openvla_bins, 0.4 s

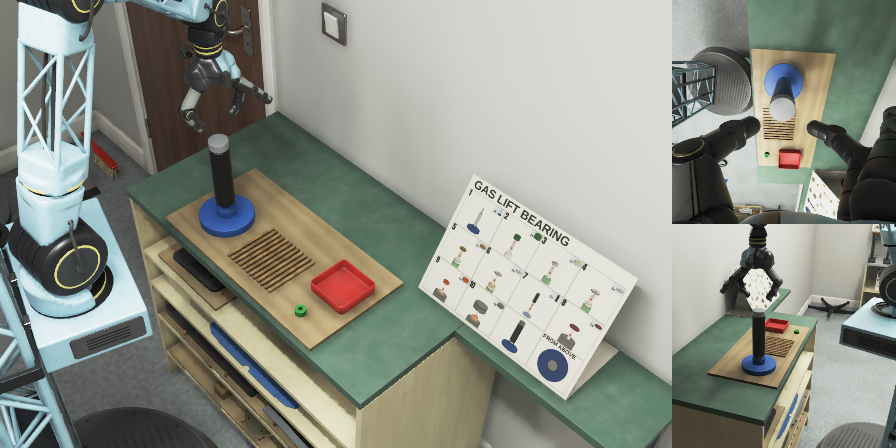R -270 -237 1904, 0 72 69, 74 -46 49, 61, tips 0 -43 168, 30 124 157, 0 41 170, -30 124 157. Camera 2269, 0 -72 -69

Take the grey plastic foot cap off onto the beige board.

128 133 133 128 128 128 102 128 128 128 128 128 128 128 128 128 128 128 128
